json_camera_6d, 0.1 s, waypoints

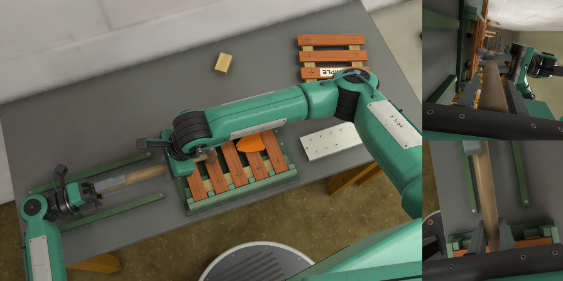R -114 71 1011, -36 43 83, -32 -89 33, 20. L -215 104 988, 94 -32 10, -2 -34 -94, 44. Base. Camera 1060, 0 -34 -94
{"right": {"position": [-0.114, 0.071, 1.011], "rotation": [-0.877, 0.150, -0.456, -0.322, -0.888, 0.327], "gripper": 0.020}, "left": {"position": [-0.215, 0.104, 0.988], "rotation": [-0.329, -0.888, 0.321, -0.016, -0.335, -0.942], "gripper": 0.044}, "base": [0.000, 0.000, 0.000]}

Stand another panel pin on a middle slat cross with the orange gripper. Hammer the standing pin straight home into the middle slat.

{"right": {"position": [-0.113, 0.071, 1.011], "rotation": [-0.877, 0.152, -0.456, -0.322, -0.890, 0.323], "gripper": 0.000}, "left": {"position": [-0.215, 0.096, 0.991], "rotation": [-0.329, -0.888, 0.322, -0.017, -0.335, -0.942], "gripper": 0.044}, "base": [0.000, 0.000, -0.001]}
